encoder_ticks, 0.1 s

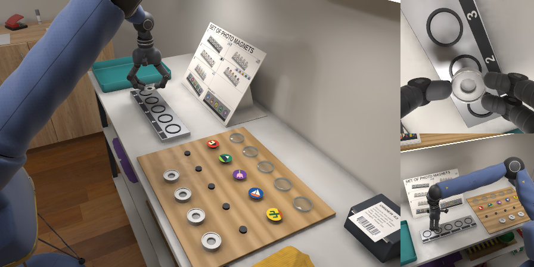R joints 132 -8 -113 88 -62 42 36, 669 277 75, 0 0 -100, -88 47 0, 36, tips 0 -30 158, 15 29 160, -15 29 160. Torso joints 372. Base. Camera 338 -868 672, 36 74 -57, 90 -44 0
3548,1962,764,3051,1346,2525,2455,36,0,-30,158,15,29,160,-15,29,160,372,0,0,2048

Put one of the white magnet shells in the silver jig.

3538,1908,768,2987,1339,2535,2451,22,0,-27,157,15,26,159,-15,26,159,372,0,0,2048
